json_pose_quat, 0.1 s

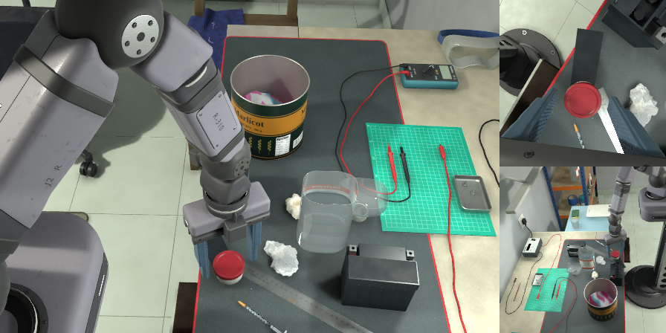R 303 261 42, 0 0 -100, 90 43 0, 78. Camera 350 -244 861, -2 66 -75, 100 3 1
{"arm": {"position": [0.303, 0.261, 0.042], "rotation": [0.002, -0.532, -0.847, 0.001], "gripper": 0.078}}

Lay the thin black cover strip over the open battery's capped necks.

{"arm": {"position": [0.303, 0.261, 0.025], "rotation": [0.001, -0.532, -0.847, 0.000]}}
